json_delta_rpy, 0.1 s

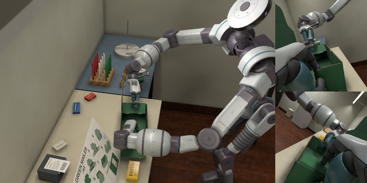R 696 -60 879, 6 36 -93, 15 92 37, 31, tips 22 23 153, 22 95 155, 9 54 86. L 723 151 844, -38 -34 -86, 10 91 -40, 0, tips 26 -46 132, 28 -68 136, 9 -56 78. Base. Camera 1009 1578 2243, -16 -79 -60, -99 17 3

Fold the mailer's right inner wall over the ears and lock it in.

{"right": {"position": {"x": -0.2, "y": 0.6, "z": -1.0}, "rotation": {"roll": -2.0, "pitch": 0.2, "yaw": 0.0}, "grip": 0.14, "thumb": {"thumb_x": 0.0, "thumb_y": 1.2, "thumb_z": -0.6}, "index": {"index_x": -0.1, "index_y": -1.6, "index_z": -0.9}}}
